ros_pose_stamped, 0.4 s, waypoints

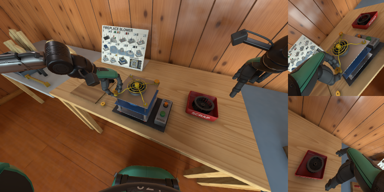R 438 -323 228, 0 0 -100, 82 -57 0, 96, tips 15 -12 123, 23 106 124, 6 106 126, -10 40 66, -22 39 60. L 433 161 170, 1 1 -100, -80 59 0, 18, tips 16 -30 124, 24 -62 125, 6 -63 125, -10 -41 57, -21 -41 52. Base. Head 4 41. Camera 142 5 481, 65 5 -75, 7 -100 -1
right_pose: {position: {x: 0.4377, y: -0.3229, z: 0.2278}, orientation: {x: -0.886, y: -0.464, z: 0.001, w: 0.000}}
right_gripper: {position: 0.0960}
right_thumb: {thumb_x: 0.0154, thumb_y: -0.0123, thumb_z: 0.1230}
right_index: {index_x: 0.0234, index_y: 0.1060, index_z: 0.1241}
right_middle: {middle_x: 0.0061, middle_y: 0.1062, middle_z: 0.1256}
right_ring: {ring_x: -0.0099, ring_y: 0.0401, ring_z: 0.0659}
right_little: {little_x: -0.0215, little_y: 0.0387, little_z: 0.0598}
left_pose: {position: {x: 0.4328, y: 0.1610, z: 0.1695}, orientation: {x: -0.451, y: 0.893, z: 0.003, w: 0.009}}
left_gripper: {position: 0.0180}
left_thumb: {thumb_x: 0.0165, thumb_y: -0.0297, thumb_z: 0.1238}
left_index: {index_x: 0.0241, index_y: -0.0624, index_z: 0.1253}
left_middle: {middle_x: 0.0059, middle_y: -0.0631, middle_z: 0.1255}
left_ring: {ring_x: -0.0100, ring_y: -0.0415, ring_z: 0.0570}
left_little: {little_x: -0.0215, little_y: -0.0414, little_z: 0.0517}
base: {forward: 0.0000, left: 0.0000, turn_left: 0.000}
head: {pan: 0.070, tilt: 0.717}

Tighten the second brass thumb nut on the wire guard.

right_pose: {position: {x: 0.4380, y: -0.3224, z: 0.2277}, orientation: {x: -0.886, y: -0.464, z: 0.002, w: 0.000}}
right_thumb: {thumb_x: 0.0155, thumb_y: -0.0124, thumb_z: 0.1232}
right_index: {index_x: 0.0234, index_y: 0.1060, index_z: 0.1242}
right_middle: {middle_x: 0.0060, middle_y: 0.1067, middle_z: 0.1255}
right_ring: {ring_x: -0.0099, ring_y: 0.0400, ring_z: 0.0659}
right_little: {little_x: -0.0213, little_y: 0.0386, little_z: 0.0598}
left_pose: {position: {x: 0.4351, y: 0.1632, z: 0.1691}, orientation: {x: -0.113, y: 0.994, z: 0.000, w: 0.007}}
left_gripper: {position: 0.0030}
left_thumb: {thumb_x: 0.0155, thumb_y: -0.0454, thumb_z: 0.1189}
left_index: {index_x: 0.0221, index_y: -0.0544, index_z: 0.1223}
left_middle: {middle_x: 0.0057, middle_y: -0.0548, middle_z: 0.1222}
left_ring: {ring_x: -0.0104, ring_y: -0.0418, ring_z: 0.0568}
left_little: {little_x: -0.0215, little_y: -0.0424, little_z: 0.0507}
base: {forward: 0.0000, left: 0.0002, turn_left: 0.001}
